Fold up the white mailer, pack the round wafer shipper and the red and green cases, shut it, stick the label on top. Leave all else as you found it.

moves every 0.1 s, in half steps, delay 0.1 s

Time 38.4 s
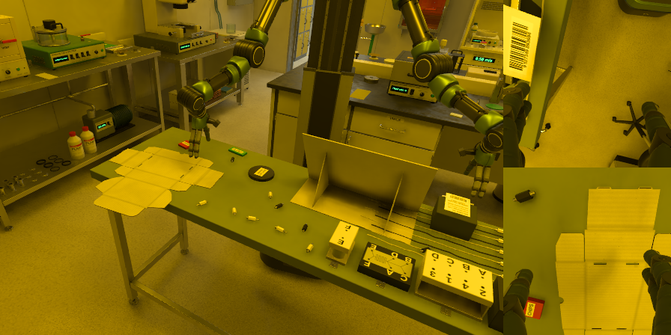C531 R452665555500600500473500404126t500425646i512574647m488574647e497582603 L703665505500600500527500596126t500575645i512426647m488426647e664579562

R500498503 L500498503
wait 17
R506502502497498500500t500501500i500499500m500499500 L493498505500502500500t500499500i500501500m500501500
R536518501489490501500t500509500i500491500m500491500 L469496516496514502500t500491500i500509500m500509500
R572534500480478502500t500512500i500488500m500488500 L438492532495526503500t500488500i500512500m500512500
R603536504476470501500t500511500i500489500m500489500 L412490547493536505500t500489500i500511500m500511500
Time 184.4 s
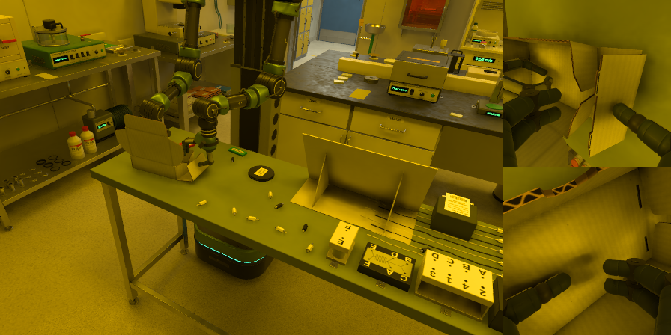C531 R410688552531591472568458440033t500475629i512525630m488525631e428611638 L445673542448583521576556469056t500537636i512464638m488464638e521613597

hold
Rt500485506 Lt500500501
L500502500t500501501
hold
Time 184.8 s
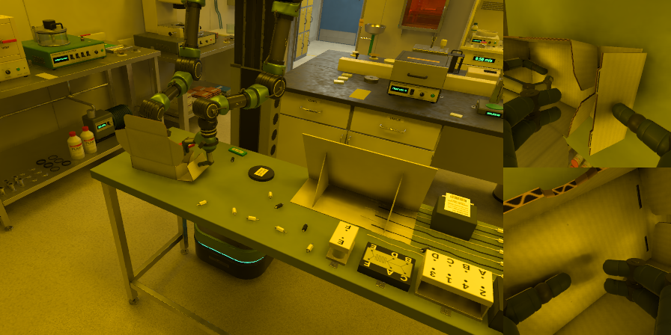C531 R410688552531591472568458440033t500474629i512525630m488525631e428611638 L445673542448583521576556469056t500537636i512464638m488464638e521613596

hold
hold
L512514492498500499500
L524526483498500496500
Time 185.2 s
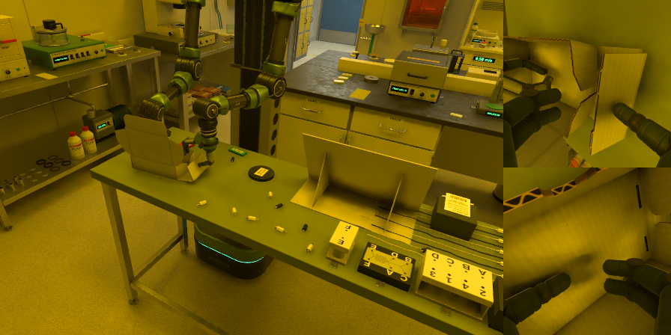C531 R410688552531591472568458440033t500474629i512525630m488525631e428611638 L445673542448583521576556469057t500538637i512464638m488464638e521613596

L531540481493500492500
L527544486489500488500t500503502i500497502m500497502
L512542494484500482500
L497534503482500478500t500504504i500496504m500496504
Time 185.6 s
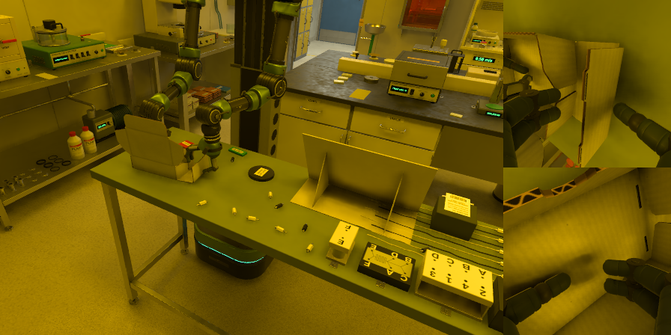C531 R410688552531591472568458440034t500474629i512525630m488525631e428611638 L450680539452586517579551466059t500539637i512462639m488462638e521613597

L485520506484500479500t500502503i500498503
L480510509488498483500
L481500508487498481500
L484494507482498478500t500498498i500502499m500502499
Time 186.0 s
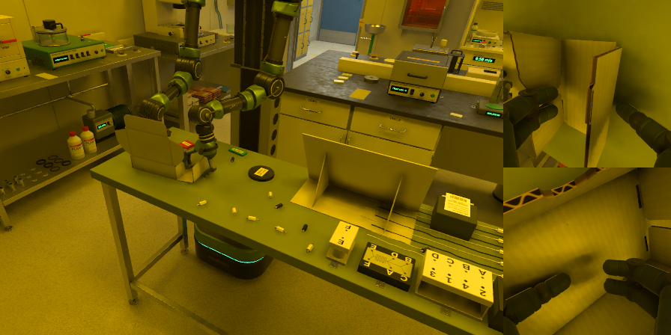C531 R410688552531591472568458440034t500474629i512525630m488525631e428611638 L447684540464593508585536462065t500542641i512459642m488459642e518612596

L486490504480498471500t500494499i500505499m500505499
L486490504483496471500t500485497i500511498m500511498
L486488504489496476500t500476494i500517497m500517497
L485486503494498485500t500477494i500515497m500516497
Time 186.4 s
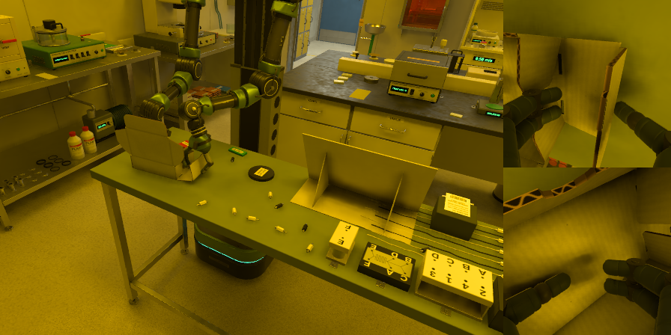C531 R410688552531591472568458440034t500474629i512525630m488525631e428611638 L446682541479598497590518461054t500537639i512466641m488466640e514612596

L483486505496500489500t500484495i500508497m500508497
L478488505496500489500t500492497i500499499m500499499
Lt500498498i500494500m500493500
Rt500487507 L483500505t500502500i500491501m500491501
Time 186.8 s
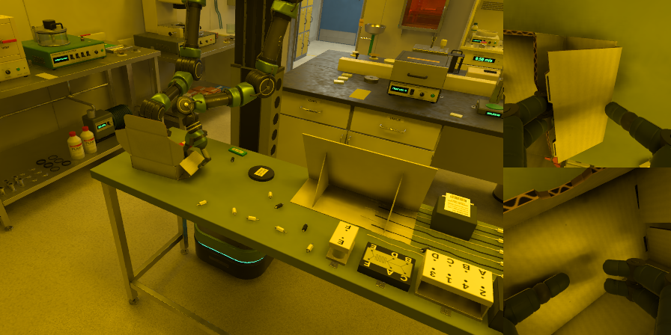C531 R411687552530591472569458440035t500473629i512525630m488525631e428611638 L445679541488599493592508461038t500530637i512475638m488475637e508610594

Rt500488507 Lt500504501i500490502m500490502
Lt500500499i500494500m500494500
Lt500498499
hold
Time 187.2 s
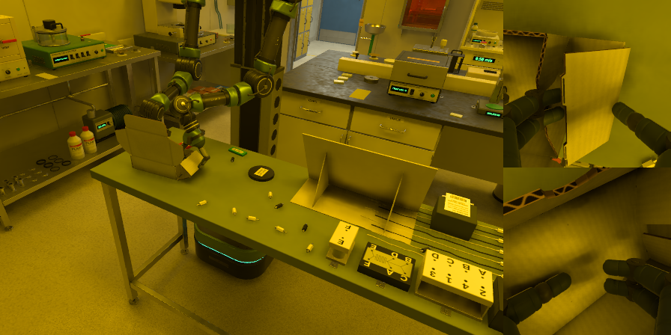C531 R410688553531591472568458440033t500475630i512525630m488525631e428611638 L443679542488599493592508461051t500536637i512467638m488467638e508610594

Lt500498499
L501502498500500500500
Rt500485506 Li500499499
L503502497m500500499
